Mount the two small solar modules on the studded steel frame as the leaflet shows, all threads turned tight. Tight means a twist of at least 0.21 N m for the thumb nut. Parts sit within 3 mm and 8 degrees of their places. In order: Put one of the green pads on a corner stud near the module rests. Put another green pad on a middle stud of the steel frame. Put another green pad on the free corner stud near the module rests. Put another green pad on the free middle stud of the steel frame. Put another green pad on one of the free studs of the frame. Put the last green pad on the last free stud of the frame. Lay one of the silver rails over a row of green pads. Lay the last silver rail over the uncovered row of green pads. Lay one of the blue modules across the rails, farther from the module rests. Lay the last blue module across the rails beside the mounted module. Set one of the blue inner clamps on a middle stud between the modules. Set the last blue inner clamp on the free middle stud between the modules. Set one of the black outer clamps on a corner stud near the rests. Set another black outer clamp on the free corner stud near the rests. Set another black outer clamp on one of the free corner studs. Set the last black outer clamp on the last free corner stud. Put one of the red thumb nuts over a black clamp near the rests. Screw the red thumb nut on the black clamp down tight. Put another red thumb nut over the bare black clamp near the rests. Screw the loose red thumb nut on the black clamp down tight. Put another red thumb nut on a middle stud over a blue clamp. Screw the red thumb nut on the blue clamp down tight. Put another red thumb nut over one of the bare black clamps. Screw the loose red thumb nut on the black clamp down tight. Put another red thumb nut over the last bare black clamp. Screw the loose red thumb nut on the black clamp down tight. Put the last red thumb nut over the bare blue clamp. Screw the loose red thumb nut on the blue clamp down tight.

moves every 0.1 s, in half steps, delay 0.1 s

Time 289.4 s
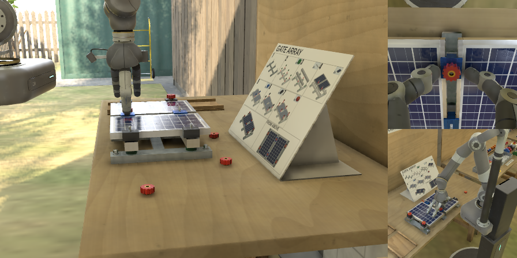C515 R453563566500600500480500598035t500470676i530624657m500529678r470625657e408411536

R500500500500396500500
R498500498500396500500
R500500498500396500500
R500500500500396500500t500505500m500492500
R500500500498398500500m500490500
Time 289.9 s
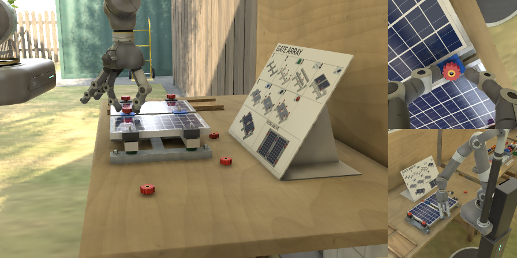C515 R453563566500600500406500534035t500470676i530624657m500528678r470625657e410411532

R500500498498404500500t500505500m500496500e505502494
R500500498500422500500t500505500m500496500
R500500500500446500500t500501500m500499500
R498500500500474500500t500503499i500499500m500493498r500498502
Rt500505498i500496504m500489496r500494505
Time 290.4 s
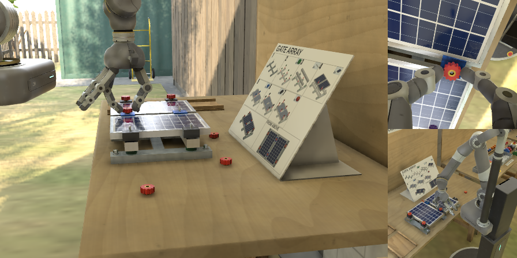C515 R453563566500600500407500463024t500474676i530624658m500522678r470625657e411412530

Rt500507497i500492506m500487495r500493506
Ri500492506m500489496r500492506
R500500500500510500500t500508497i500492506m500488496r500492506
R500502500500532500500t500508498i500492505r500492506
R500502500500558500500i500492505r500492505
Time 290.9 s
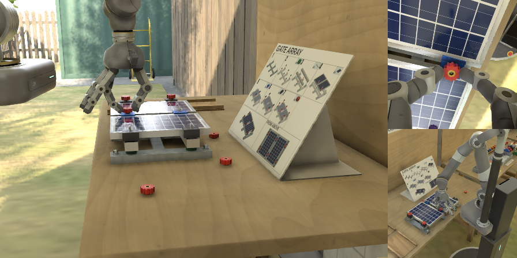C515 R453563566500600500405500469022t500475675i530612667m500520677r470614666e411412530

R500500500500584500500i500492505r500492505
R500500500500598500500i500492505r500492505
R500502500500600500500i500492504r500492505
R500500500500602500500
R500500500500602500500
